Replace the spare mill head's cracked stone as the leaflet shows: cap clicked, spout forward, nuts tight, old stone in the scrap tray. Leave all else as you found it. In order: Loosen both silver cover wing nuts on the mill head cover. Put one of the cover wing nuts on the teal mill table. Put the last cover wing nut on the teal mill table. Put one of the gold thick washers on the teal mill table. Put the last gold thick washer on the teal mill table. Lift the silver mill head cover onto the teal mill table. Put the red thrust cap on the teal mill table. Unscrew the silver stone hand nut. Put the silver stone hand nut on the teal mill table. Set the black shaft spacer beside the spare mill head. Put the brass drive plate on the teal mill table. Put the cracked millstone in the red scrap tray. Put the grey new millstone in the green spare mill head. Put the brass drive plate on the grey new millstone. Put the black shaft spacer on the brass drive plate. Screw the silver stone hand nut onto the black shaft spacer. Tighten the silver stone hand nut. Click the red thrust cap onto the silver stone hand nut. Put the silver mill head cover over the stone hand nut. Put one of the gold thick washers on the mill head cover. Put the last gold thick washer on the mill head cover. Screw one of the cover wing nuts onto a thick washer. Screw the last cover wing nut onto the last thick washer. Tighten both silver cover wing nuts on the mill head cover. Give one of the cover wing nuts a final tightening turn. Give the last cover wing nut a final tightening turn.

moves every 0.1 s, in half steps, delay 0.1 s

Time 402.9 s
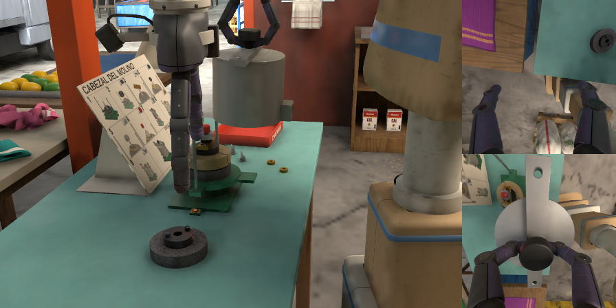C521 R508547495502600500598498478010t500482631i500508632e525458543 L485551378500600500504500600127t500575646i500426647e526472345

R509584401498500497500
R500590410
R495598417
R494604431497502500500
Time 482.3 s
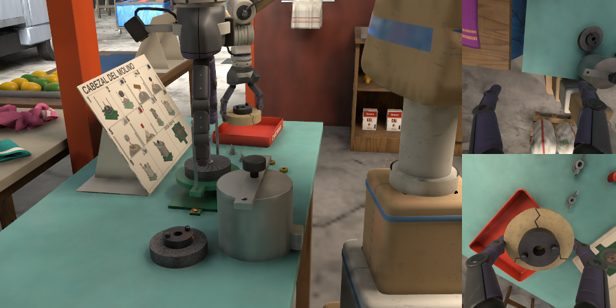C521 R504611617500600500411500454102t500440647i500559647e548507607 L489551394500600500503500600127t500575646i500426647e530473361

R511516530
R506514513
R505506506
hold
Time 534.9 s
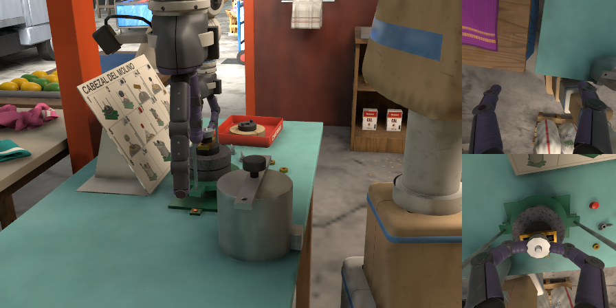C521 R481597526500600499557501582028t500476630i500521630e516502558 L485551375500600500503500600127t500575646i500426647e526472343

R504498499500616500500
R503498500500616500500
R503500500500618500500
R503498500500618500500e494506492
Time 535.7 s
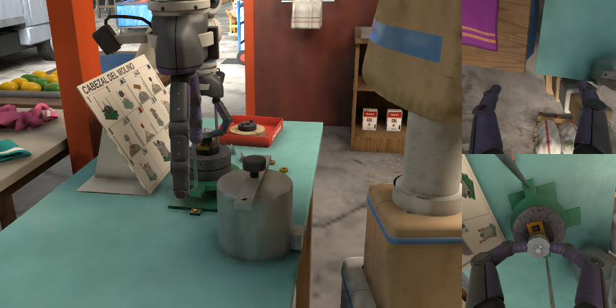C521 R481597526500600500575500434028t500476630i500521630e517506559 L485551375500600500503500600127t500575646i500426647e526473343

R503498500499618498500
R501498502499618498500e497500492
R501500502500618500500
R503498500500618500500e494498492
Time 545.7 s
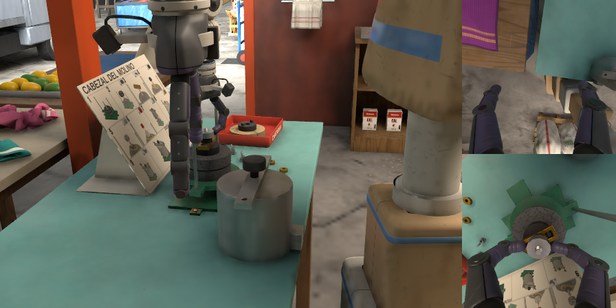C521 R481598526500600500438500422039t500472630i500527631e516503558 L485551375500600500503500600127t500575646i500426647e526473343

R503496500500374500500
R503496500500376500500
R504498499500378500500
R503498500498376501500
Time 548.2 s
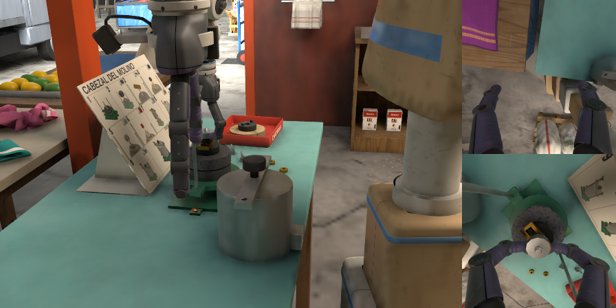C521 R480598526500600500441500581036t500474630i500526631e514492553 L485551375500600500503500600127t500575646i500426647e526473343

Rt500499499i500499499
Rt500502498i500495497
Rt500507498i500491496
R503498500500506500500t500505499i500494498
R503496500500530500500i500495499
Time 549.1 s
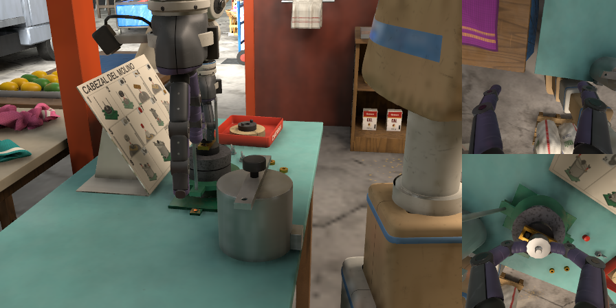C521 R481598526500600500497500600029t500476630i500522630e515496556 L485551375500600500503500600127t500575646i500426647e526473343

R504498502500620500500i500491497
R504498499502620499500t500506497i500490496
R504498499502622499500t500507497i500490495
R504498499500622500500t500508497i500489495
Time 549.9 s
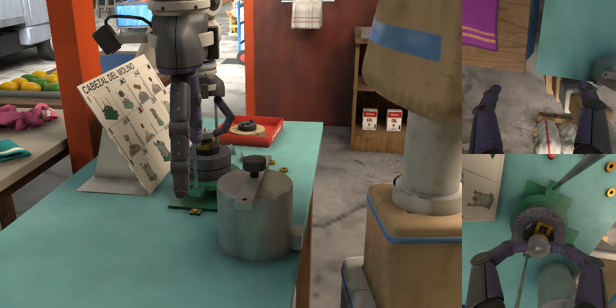C521 R481598526500600500599500488028t500477630i500521630e517506559 L485551375500600500503500600127t500575646i500426647e526473343

R503498500500620500500e494506492
R503498500500620500500
R502498499500620500500e497498492
R503498500500620500500
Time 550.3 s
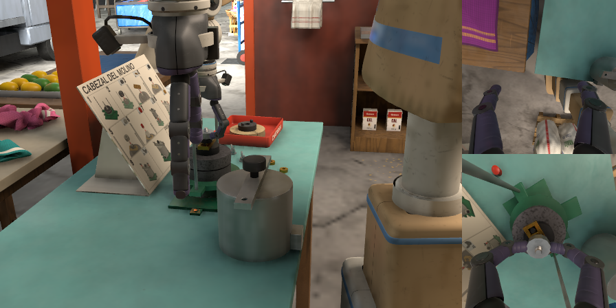C521 R481598526500600500565500424028t500477630i500521630e517507559 L485551375500600500503500600127t500575646i500426647e526473343

R503498500500620500500e497496492
R503498500500620500500
R501498502500620500500e498498494
R501498502500618500500
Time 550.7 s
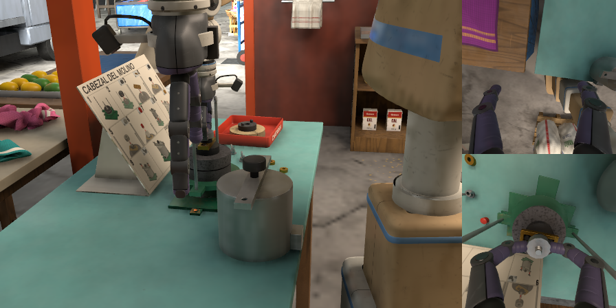C521 R480598526500600500474500403028t500477630i500521630e517507558 L485551375500600500503500600127t500575646i500426647e526473343

R501498502500620500500e498498494
R501498502498620501500
R501498502498618501500e498498497
R501498502500622500500
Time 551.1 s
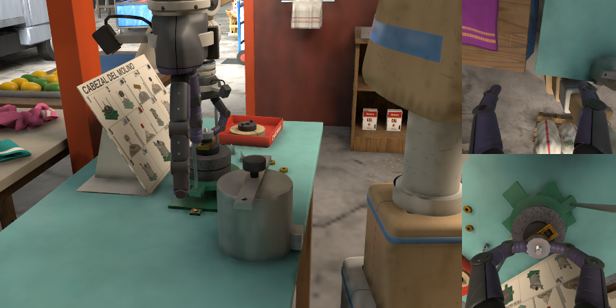C521 R480598526500600500415500447028t500477630i500521630e517507558 L485551375500600500503500600127t500575646i500426647e526473343

R503498500500620500500
R504498502500620500500e503516500
R502498503500612500500
R504498502500572500500
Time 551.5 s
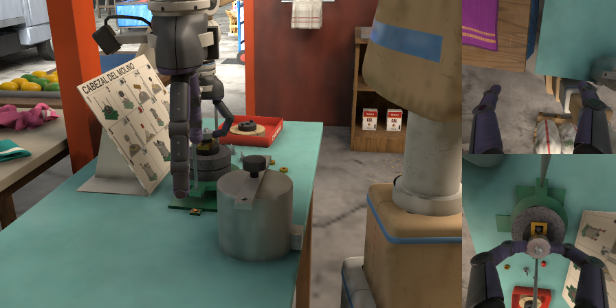C521 R480598526500600500408500538028t500477630i500521630e517510559 L485551375500600500503500600127t500575646i500426647e526473343

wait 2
R503498500500500500500
hold
Rt500505498i500491497
R503498500500490500500t500502499i500497499
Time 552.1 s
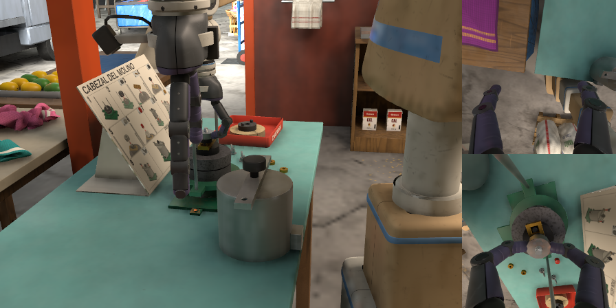C521 R480598526500600500413500550028t500477630i500521630e517510559 L485551375500600500503500600127t500575646i500426647e526473343

R503498500500474500500t500499500i500501500
R503498500498436501500t500497500i500503500
R503498500498400501500t500496500i500504500
R503498500500382500500e491478489
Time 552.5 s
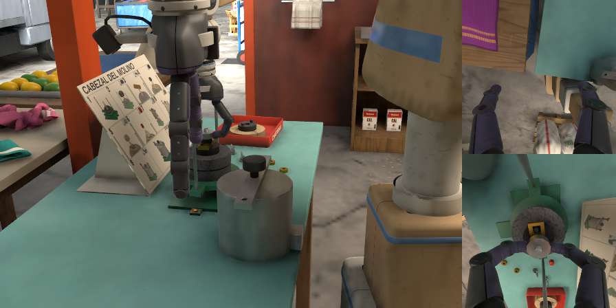C521 R480599526500600500402500520034t500474630i500524631e517509559 L485551375500600500503500600127t500575646i500426647e526473343

R502496499500376500500
R502496499500376500500i500501500
R503496500500374500500
R506498501500376500500t500501500e494476489
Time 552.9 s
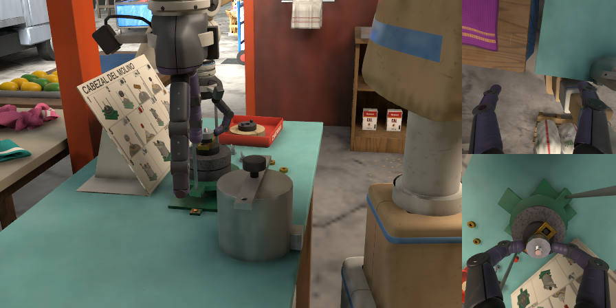C521 R480599526500600500422500437038t500472630i500526631e516505558 L485551375500600500503500600127t500575646i500426647e526473343

R503498500498376501500
R503496500498378501500
R504496499500374500500
R504496499500376500500
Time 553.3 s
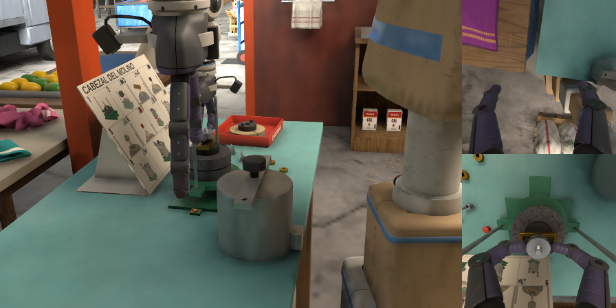C521 R480598526500600500500500400037t500473630i500526631e515500557 L485551375500600500503500600127t500575646i500426647e526472343

R504498502500376500500e492476486
R504498502500376500500
R504498502500378500500e496490488
R503496500500376500500e496502498
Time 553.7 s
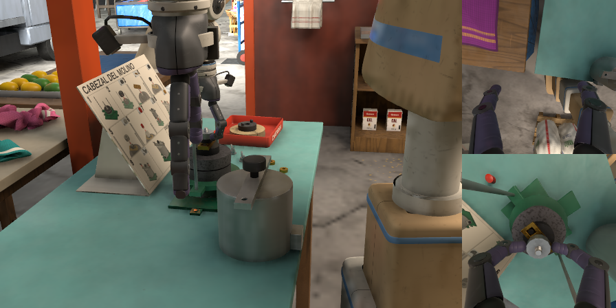C521 R481599526500600500578500437037t500473630i500526631e515496554 L485551375500600500503500600127t500575646i500426647e526473343

R504496502498378501500
R502498503498376501500e499500498
R502498503500374500500e496502498
R504498502501378502500e499506496
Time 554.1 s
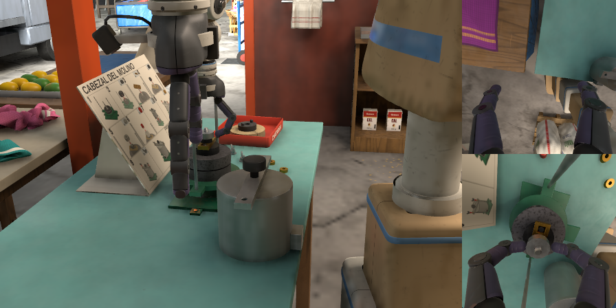C521 R481598526500600500598500521037t500473630i500526631e515496555 L485551375500600500503500600127t500575646i500426647e526472343

R503498500501378502500e498504497
R501496502500378500500e498504497
R501496502500378500500
R502498503500378500500e498502497
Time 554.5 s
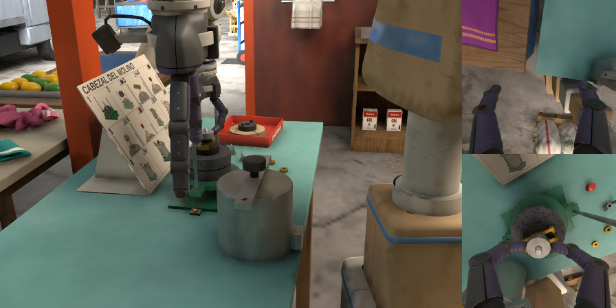C521 R481598526500600500547500588037t500473630i500526631e515495555 L485551375500600500503500600127t500575646i500426647e526473343

R501498502498374501500e500506500
R501498502500376500500
R501498502500384500500
R502496499500424500500
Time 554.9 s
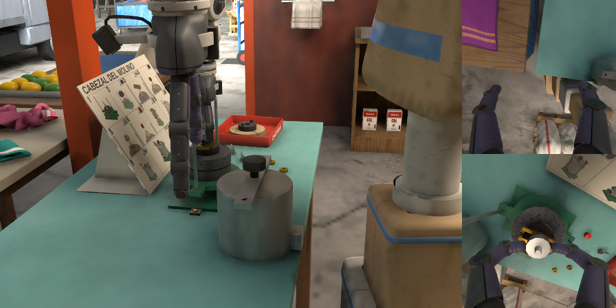C521 R480598526500600500461500592037t500473630i500526631e514494554 L485551375500600500503500600127t500575646i500426647e526473343

hold
hold
hold
Rt500505500i500495500
hold
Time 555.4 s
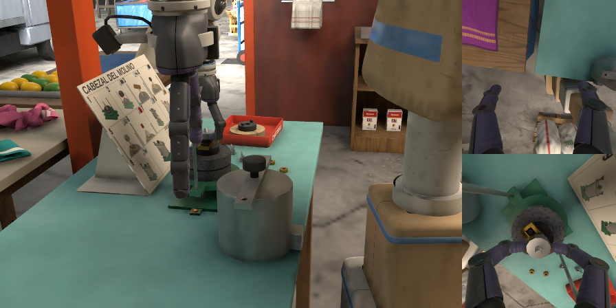C521 R480598526500600500441500581037t500473630i500526631e514493553 L485551375500600500503500600127t500575646i500426647e526473343

Rt500499500i500495500
Rt500500499i500498499
Rt500504498i500493497
Rt500508497i500489495
R503498500500516500500t500508497i500489495
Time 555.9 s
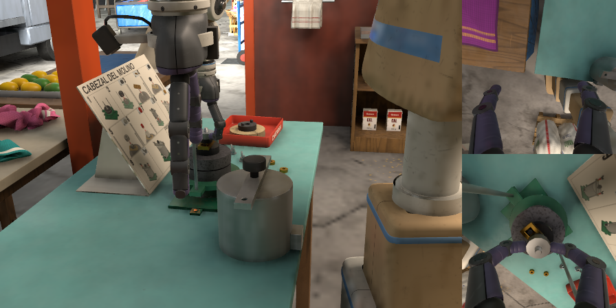C521 R480598526500600500441500581031t500475629i500523630e514493553 L485551375500600500503500600127t500575646i500426647e526473343

R503498500500546500500t500509497i500488495
R504498502500578500500
R504496502498602501500i500488495
R504498502500614500500
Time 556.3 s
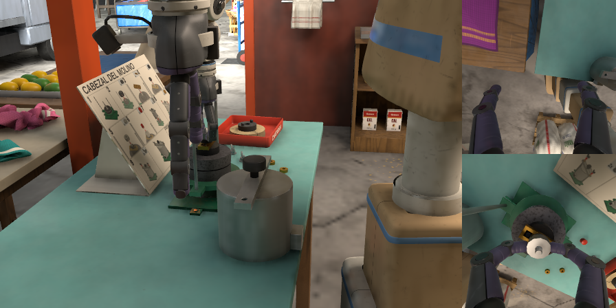C521 R481599526500600500476500597029t500476630i500522630e515495554 L485551375500600500503500600127t500575646i500426647e526473343

R504498502500620500500
R503498500500622500500
R503498500500622500500
R503498500500618500500
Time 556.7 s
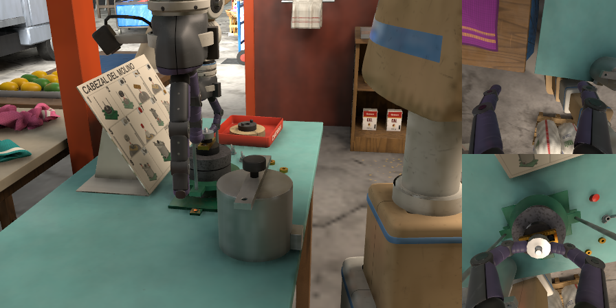C521 R481599526500600500565500576029t500476630i500522630e516501558 L485551375500600500503500600127t500575646i500426647e526473343

R503498500500622500500
R503498500500622500500
R503498500500622500500
R503498500502620499500
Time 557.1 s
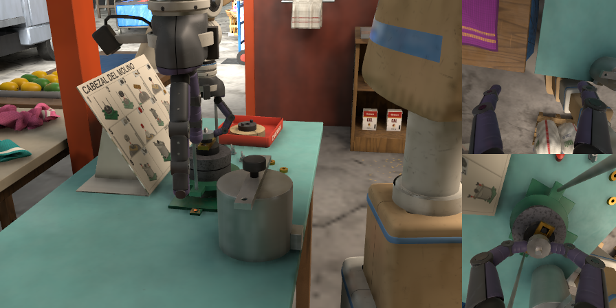C521 R481599526500600500600500498029t500476630i500522630e517506559 L485551375500600500503500600127t500575646i500426647e526473343

R503498500502618499500e499504493
R503498500500620500500
R503498500500620500500e499498496
R503498500500622500500
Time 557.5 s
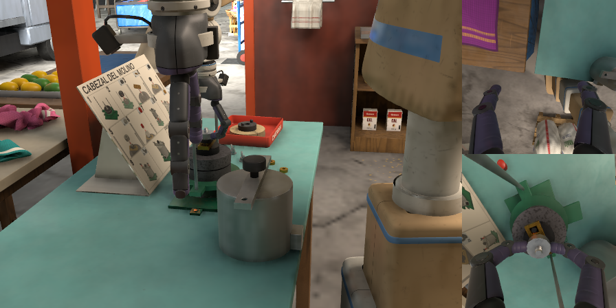C521 R481599526500600500565500424029t500476630i500522630e517507559 L485551375500600500503500600127t500575646i500426647e526473343

R503498500500620500500e498498494
R503498500498622501500e496496495
R503498500500622500500e498496494
R503498500500622500500e498502494
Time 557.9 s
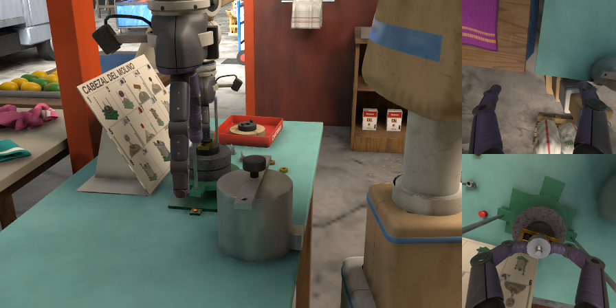C521 R480599526500600500495500400029t500476630i500522630e517507558 L485551375500600500503500600127t500575646i500426647e526472343

R503498500500620500500e499502496
R503498500498620501500e498502497
R501498502498620501500
R501498502500620500500e499502496
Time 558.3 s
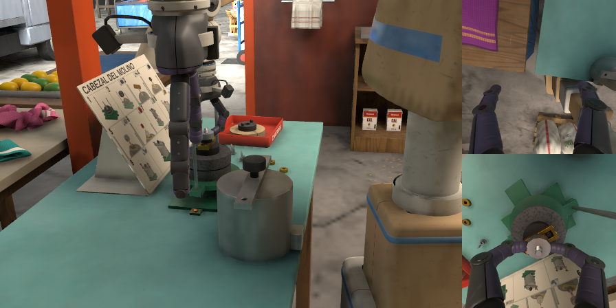C521 R480599526500600500415500448029t500476630i500522630e517508559 L485551375500600500503500600127t500575646i500426647e526472343

R501498502500620500500e499498496
R503496500500622500500
R503498500500618500500
R502498503500594500500
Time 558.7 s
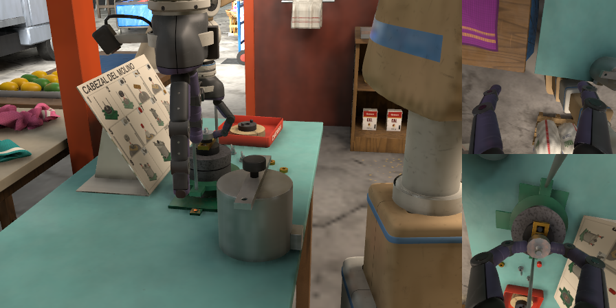C521 R480599526500600500402500520029t500476630i500522630e517508559 L485551375500600500503500600127t500575646i500426647e526472343

R503498500500548500500
hold
hold
R501496502500490500500t500506498i500491497
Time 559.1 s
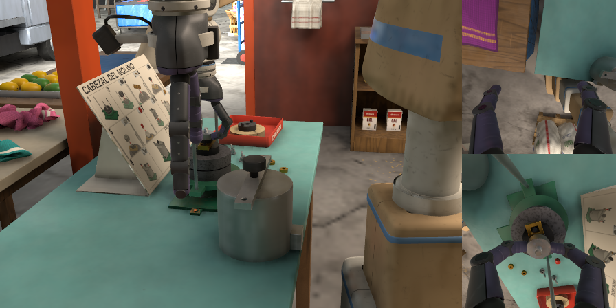C521 R480599526500600500413500550029t500476630i500522630e517510559 L485551375500600500503500600127t500575646i500426647e526473343

R501496502500474500500t500502499i500497499
R503498500498438501500t500499500i500501500e493486495
R503498500498404501500t500497500i500503500
R503498500500384500500t500497500i500503500
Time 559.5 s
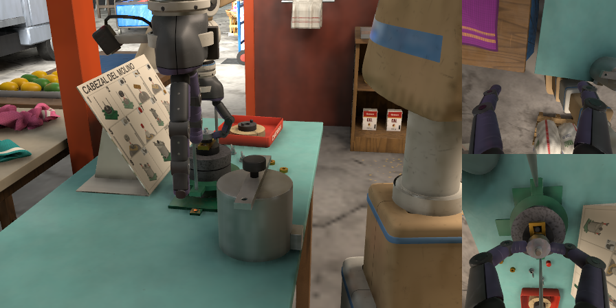C521 R480599526500600500401500511033t500474630i500524630e517508559 L485551375500600500503500600127t500575646i500426647e526473343

R502498499500380500500
R504496499500380500500i500502500
R504496499498380501500e494476492
R504498499500378500500
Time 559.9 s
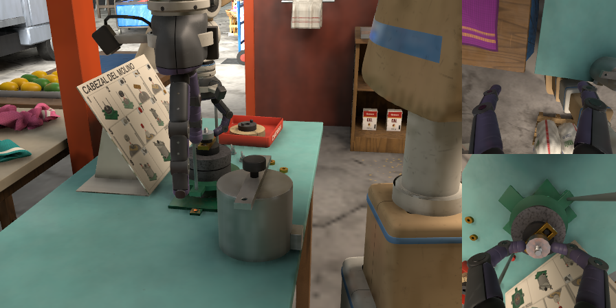C521 R481599526500600500427500431037t500472630i500526630e516504558 L485551375500600500503500600127t500575646i500426647e526473343

R503496500500382500500
R503496500500382500500
R503498500500380500500
R503498500500378500500e492478483
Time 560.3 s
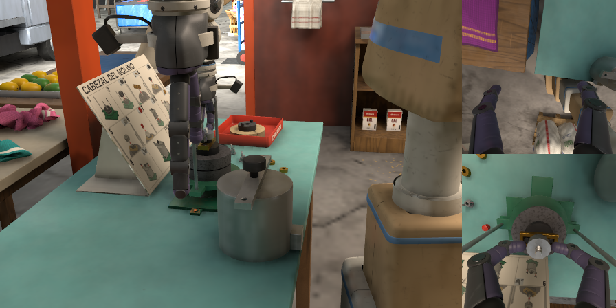C521 R481599526500600500503500400038t500472630i500527630e515500556 L485551375500600500503500600127t500575646i500426647e526473343

R504496499500378500500
R504496502498380501500
R504498502498380501500e498492497
R504498502500382500500e498504497
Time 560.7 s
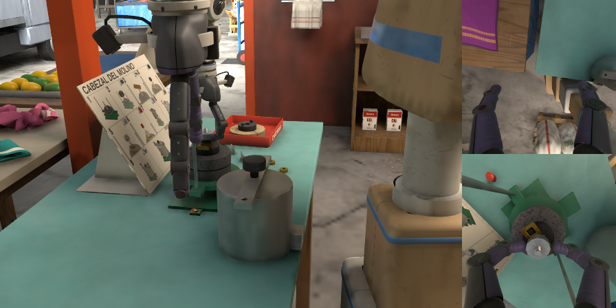C521 R481599526500600500578500438038t500472630i500527630e515496555 L485551375500600500503500600127t500575646i500426647e526473343

R503498500500380500500
R501498502500378500500e496502495
R501496502500382500500e496504498
R504496502500380500500e499506498
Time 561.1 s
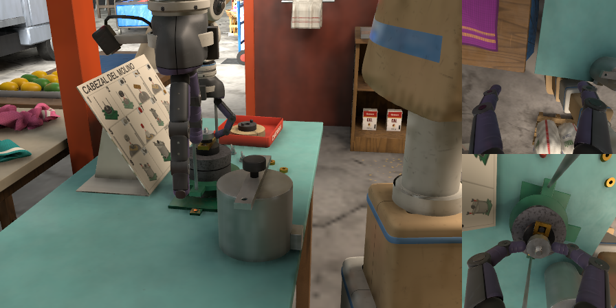C521 R481599526500600500600500508038t500472630i500527630e515496554 L485551375500600500503500600127t500575646i500426647e526473343

R504496502498380501500
R504498502498380501500e500504500
R501498502501388502500
R501498502501426502500
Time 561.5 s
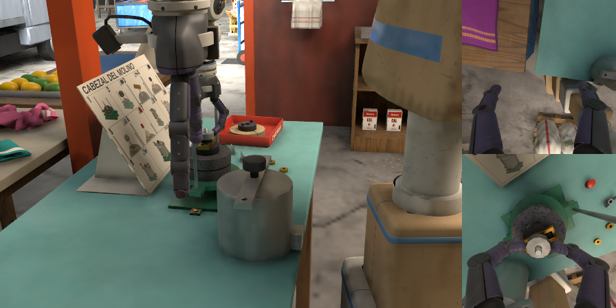C521 R481599526500600500559500581038t500472630i500527630e515496555 L485551375500600500503500600127t500575646i500426647e526473343

R501496502500472500500
hold
R504498502500500500500
hold
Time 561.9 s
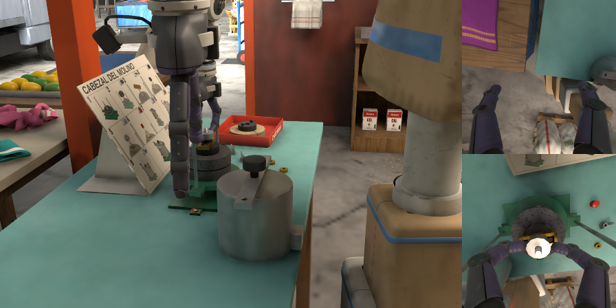C521 R481599526500600500540500592038t500472630i500527630e515495554 L485551375500600500503500600127t500575646i500426647e526473343

R503498500
Rt500506500i500495500
hold
Rt500505500i500495500
Rt500498500i500498500
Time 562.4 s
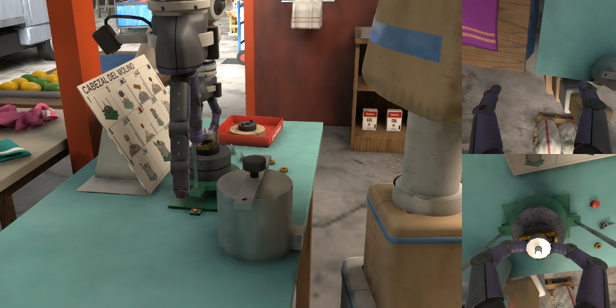C521 R481599526500600500540500592030t500476630i500523631e515495554 L485551375500600500503500600127t500575646i500426647e526473343

Rt500506496i500487494
Rt500516491i500475485
R503498500500504500500t500522487i500468477
R503496500500524500500i500470479
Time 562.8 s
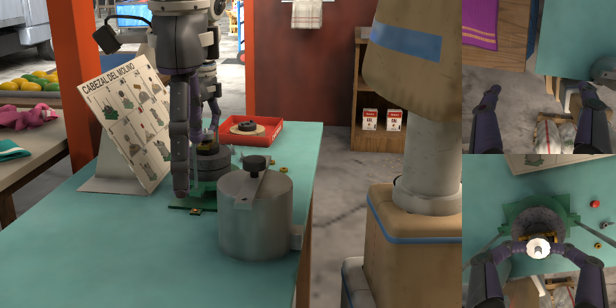C521 R481599526500600500540500591027t500477629i500520629e515495554 L485551375500600500503500600127t500575646i500426647e526473343

R503496500500548500500t500523487i500468478
R503496500500582500500t500522488
R503496500500606500500
R503496500500620500500t500522487
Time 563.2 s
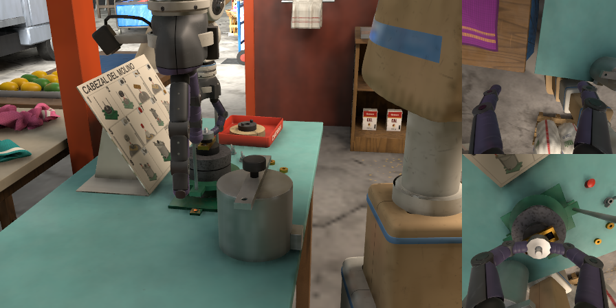C521 R481599526500600500582500558026t500478629i500520629e515499556 L485551375500600500503500600127t500575646i500426647e526473343

R503496500500622500500
R503496500500624500500
R503496500500624500500
R503496500500622500500
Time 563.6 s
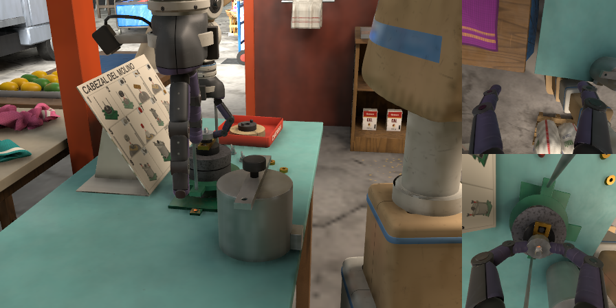C521 R481599526500600500596500473026t500478629i500521630e516504558 L485551375500600500503500600127t500575646i500426647e526473343

R503496500500622500500
R503496500500624500500e500516497
R503496500500618500500e498506494
R503496500500600500500e497500492
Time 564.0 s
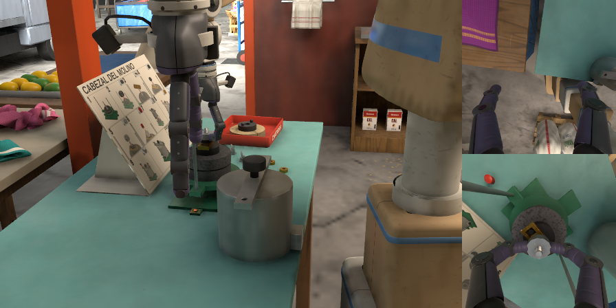C521 R481599526500600500542500409026t500478629i500521630e517507559 L485551375500600500503500600127t500575646i500426647e526472343

R503496500500580500500
R503496500499570498500
R503496500499568498500e494496492
R503496500500568500500
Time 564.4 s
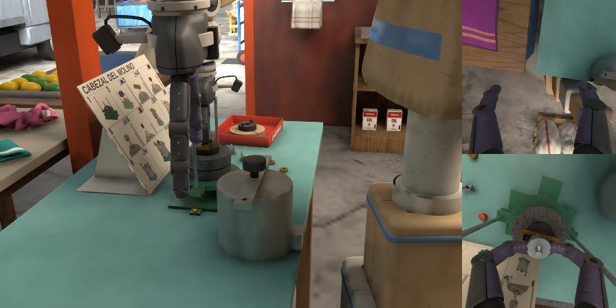C521 R480599526500600500489500401026t500478629i500521630e517507558 L485551375500600500503500600127t500575646i500426647e526473343

R503496500501566502500
R503496500500568500500e498502494
R503496500500566500500
R503496500500566500500e499498496
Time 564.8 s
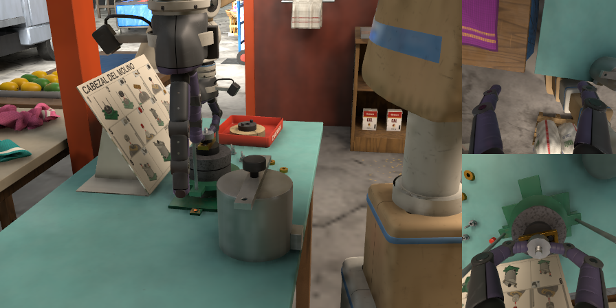C521 R480599526500600500445500417026t500478629i500521630e517508558 L485551375500600500503500600127t500575646i500426647e526472343

R503496500498568501500
R503496500500568500500e500496497
R503496500500566500500
R503496500500568500500
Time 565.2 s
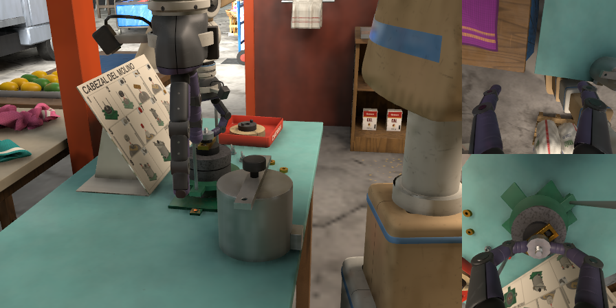C521 R480599526500600500412500452026t500478629i500521630e517508558 L485551375500600500503500600127t500575646i500426647e526473343

R503496500500568500500e500498497
R503496500500568500500
R503496500501566502500e495498494
R503498500500498500500
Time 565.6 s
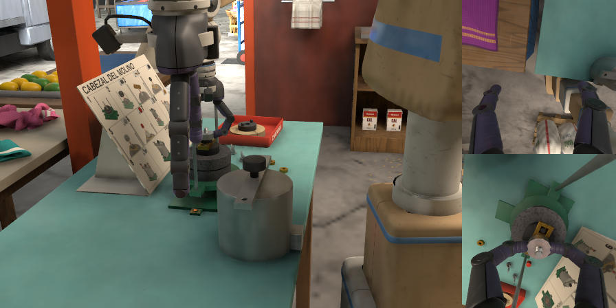C521 R480599526500600500400500497026t500478629i500521630e517508558 L485551375500600500503500600127t500575646i500426647e526473343

hold
hold
hold
hold
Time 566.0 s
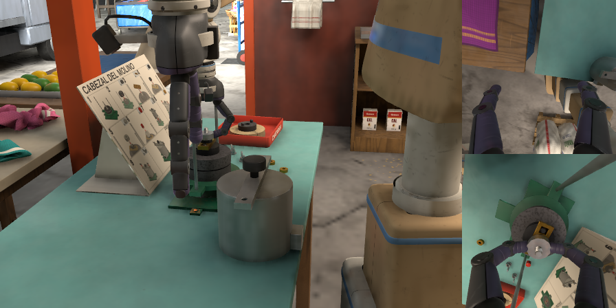C521 R480599526501600500401501485026t500478629i500521630e517507558 L485551375500600500503500600127t500575646i500426647e526473343

R503496500500492500500t500520489i500470481
R503496500500486500500t500510495i500484493
R503496500500484500500t500499500i500499500
R503492500500486500500t500498500i500502500
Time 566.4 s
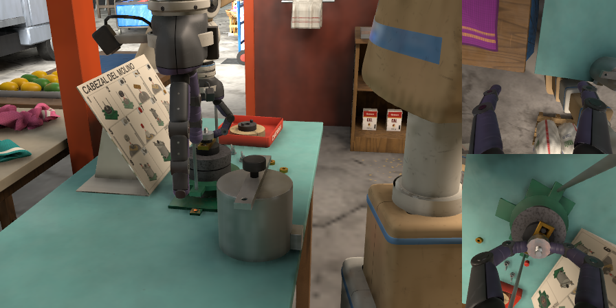C521 R480599526501600500402501479027t500477630i500521630e516507558 L485551375500600500503500600127t500575646i500426647e526473343

R503470500500490500500t500496500i500503500
R504444502500492500500t500494501i500506500e501450502
R514432512500480500500t500495500i500506500e504430512 Le495498504
R526440523500460500500t500498500i500504500e513430523
